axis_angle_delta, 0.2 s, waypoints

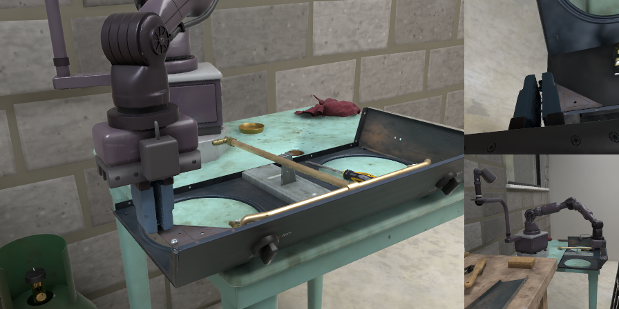R 510 -44 94, 0 0 -100, -32 95 0, 6. Camera 960 -32 307, -93 16 -32, 18 98 -4

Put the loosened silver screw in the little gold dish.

position: 0.0 0.0 0.0; rotation: 0.00 0.00 1.00 24.0; gripper: 0.5
